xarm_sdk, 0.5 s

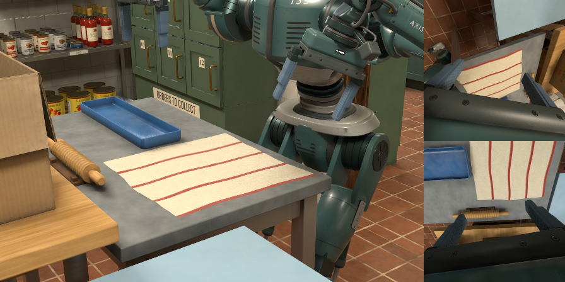R 480 -68 294, 0 0 -100, 0 100 0, 110. L 415 315 213, 27 -29 -92, 76 -52 39, 110. Base. Camera 1234 925 517, -65 -68 -35, -72 69 -2
right.set_servo_cartesian([479.6, -68.3, 293.7, 180.0, 0.0, 180.0])
right.set_gripper_position(850)
left.set_servo_cartesian([415.4, 314.6, 213.1, 157.1, 4.4, 54.0])
left.set_gripper_position(850)
base.move(0.0, 0.0, 0.0)

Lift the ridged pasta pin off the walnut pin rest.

right.set_servo_cartesian([479.5, -68.4, 293.1, 180.0, 0.0, 180.0])
left.set_servo_cartesian([417.7, 301.3, 216.3, 156.5, 4.2, 53.8])
